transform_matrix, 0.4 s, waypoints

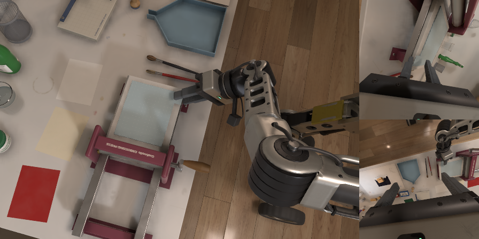R 482 -129 1168, 0 0 -100, 0 100 0, 110. L 533 42 848, 76 20 -62, 60 16 78, 31. Camera 496 346 1593, 4 -31 -95, -97 -26 5
right matrix: -1.000 -0.001 0.001 0.482 -0.001 1.000 0.001 -0.129 -0.001 0.001 -1.000 1.168; gripper: 0.110
left matrix: -0.255 0.599 0.759 0.533 0.967 0.158 0.200 0.042 0.000 0.785 -0.620 0.848; gripper: 0.031

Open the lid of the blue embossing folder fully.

right matrix: -1.000 0.000 0.001 0.482 0.000 1.000 0.001 -0.129 -0.001 0.001 -1.000 1.167
left matrix: -0.256 0.597 0.760 0.541 0.967 0.159 0.200 0.043 -0.002 0.786 -0.618 0.864; gripper: 0.030
